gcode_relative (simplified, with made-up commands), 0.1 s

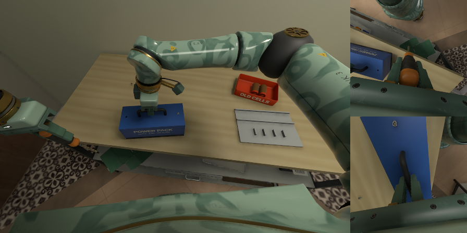R 430 56 123, 0 12 -99, -100 2 0, 11. L 320 285 185, -1 -20 -98, 7 98 -20, 29. Base. Camera 143 -6 522, 54 -5 -84, -9 -100 0

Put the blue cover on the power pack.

T1 G91 G1 X-0.4 Y0.2 Z0.2 A0.0 B0.0 C0.0 S0.5
T2 G91 G1 X0.0 Y0.0 Z0.0 A0.0 B0.0 C0.0 S0.0
